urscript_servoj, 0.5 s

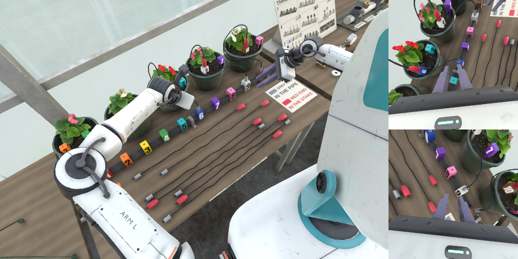R joints 72 56 -71 77 -86 59 -50, 635 -303 98, 43 39 -81, 86 -46 24, 30. L joints 113 26 -117 85 -77 43 0, 629 53 177, 43 -36 -83, -79 -59 -16, 26. Torso joints 379. Base. Camera 72 192 813, 54 -14 -83, -41 -90 -12
servoj([1.2602, 0.9705, -1.2344, 1.3482, -1.5008, 1.0353, -0.8709]) # right
rq_move(195) # right
servoj([1.9661, 0.4549, -2.0443, 1.4773, -1.3475, 0.7513, 0.0012]) # left
rq_move(203) # left
set_torso([0.379])
set_base([0.000, 0.000, 0.0000])

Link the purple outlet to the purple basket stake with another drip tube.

servoj([1.4039, 0.8678, -1.3433, 1.3546, -1.6604, 1.3209, -0.8972]) # right
servoj([2.0221, 0.4916, -2.0955, 1.5269, -1.2512, 1.0497, -0.2125]) # left
set_torso([0.380])
set_base([0.000, 0.000, 0.0004])
